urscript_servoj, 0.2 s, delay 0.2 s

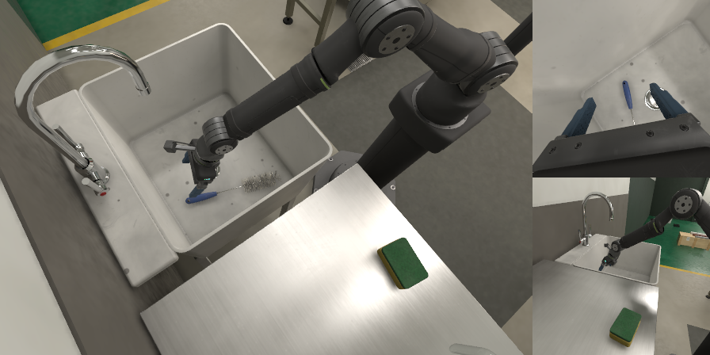R joints 19 65 63 -1 25 2, 746 -250 759, 43 -16 -89, -34 -94 0, 98. Camera 804 109 1594, -27 -26 -93, -81 58 7
servoj([0.3286, 1.1326, 1.0936, -0.0255, 0.4450, 0.0398])
rq_move(28)

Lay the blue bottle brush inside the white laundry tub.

servoj([0.3288, 0.9646, 1.1664, -0.0211, 0.4514, 0.0370])
rq_move(0)
